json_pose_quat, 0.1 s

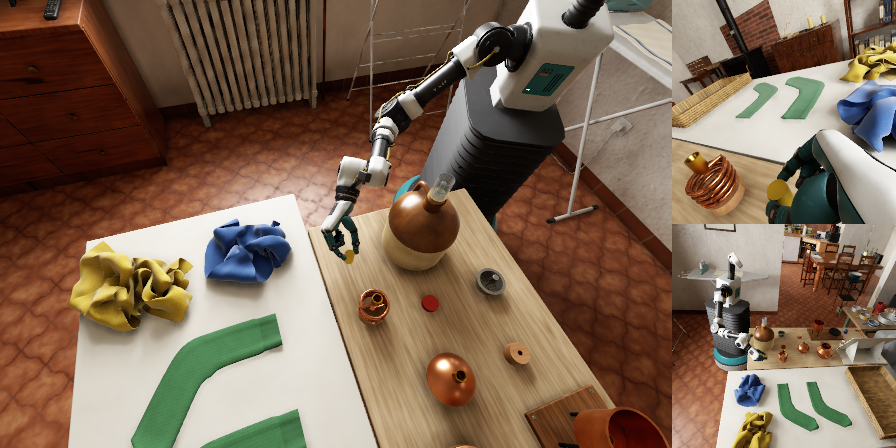R 649 -506 69, 67 50 -55, 61 -80 1, 12, tips 15 26 124, 15 61 125, 7 43 72, -10 40 63, -21 39 57. Base. Camera 1016 -521 794, -53 -3 -85, -14 99 5
{"arm": {"position": [0.649, -0.506, 0.069], "rotation": [0.148, -0.833, -0.283, -0.451], "gripper": 0.012, "thumb": [0.015, 0.026, 0.124], "index": [0.015, 0.061, 0.125], "middle": [0.007, 0.043, 0.072], "ring": [-0.010, 0.040, 0.063], "little": [-0.021, 0.039, 0.057]}, "base": [0.000, 0.000, 0.000]}

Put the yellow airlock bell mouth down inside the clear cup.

{"arm": {"position": [0.637, -0.485, 0.114], "rotation": [0.147, -0.835, -0.279, -0.451], "gripper": 0.000, "thumb": [0.016, 0.042, 0.120], "index": [0.017, 0.047, 0.120], "middle": [0.007, 0.043, 0.069], "ring": [-0.010, 0.040, 0.060], "little": [-0.020, 0.040, 0.055]}}
